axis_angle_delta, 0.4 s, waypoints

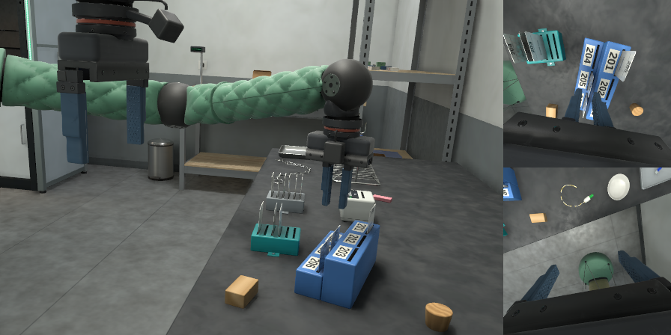R 687 -19 287, 0 0 -100, 0 -100 0, 110. L 938 313 146, 0 0 -100, 98 -21 0, 20. Camera 973 -468 392, -24 94 -24, 97 25 5

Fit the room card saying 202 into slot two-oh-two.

right position: 0.0 0.0 0.0; rotation: 0.86 -0.51 -0.04 0.1
left position: 0.7 -0.6 -5.2; rotation: -0.15 -0.02 0.99 0.5
